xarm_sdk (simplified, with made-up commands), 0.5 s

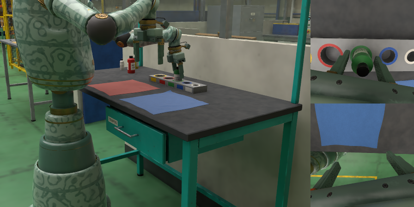R 385 -248 1059, 1 0 -100, 70 -71 1, 110. L 571 164 922, 17 5 -98, 31 -95 1, 58. Base. Camera 297 -1559 1242, 8 96 -26, 100 -9 0
right.set_servo_cartesian([384.9, -247.6, 1059.5, 179.5, -0.4, 44.8])
right.set_gripper_position(850)
left.set_servo_cartesian([570.6, 163.9, 921.9, 179.7, -10.2, 18.0])
left.set_gripper_position(450)
base.move(0.0, 0.0, 0.0)

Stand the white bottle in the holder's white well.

left.set_servo_cartesian([570.2, 163.9, 965.5, 179.8, -10.2, 18.0])
base.move(0.1, 0.1, 0.0)
